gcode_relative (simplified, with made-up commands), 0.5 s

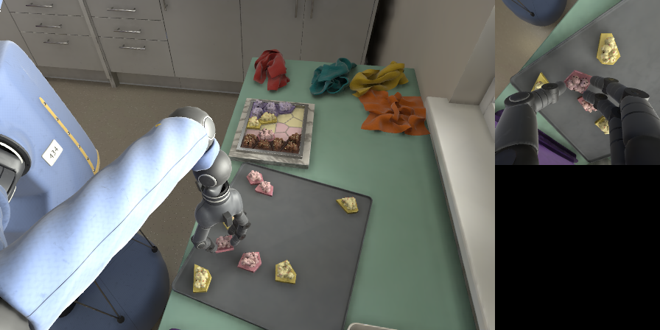R 590 -288 67, 0 0 -100, 88 47 0, 36, tips 0 -32 177, 15 32 178, -15 21 178. Base. Camera 634 -766 835, 3 69 -73, 100 -8 -3

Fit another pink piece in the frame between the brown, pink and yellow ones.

G91 G1 X21.8 Y89.3 Z31.9 A-0.2 B-0.2 C32.4 S20.3
M100 (thumb) 0.0 1.3 -0.8
M100 (index) 0.0 -2.3 -0.2
M100 (middle) 0.0 -1.4 -0.8
